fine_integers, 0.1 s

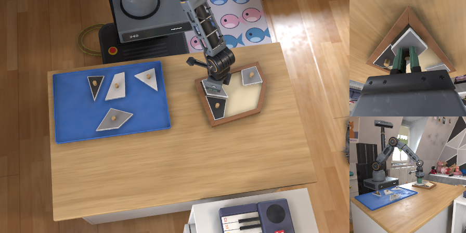R 475 193 51, 0 -1 -100, -88 47 0, 13. Camera 1092 -88 1420, -36 8 -93, 20 98 1
47539,19302,5055,16106,-26912,54,1276

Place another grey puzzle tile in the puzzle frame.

47579,19334,4690,16112,-26908,56,0
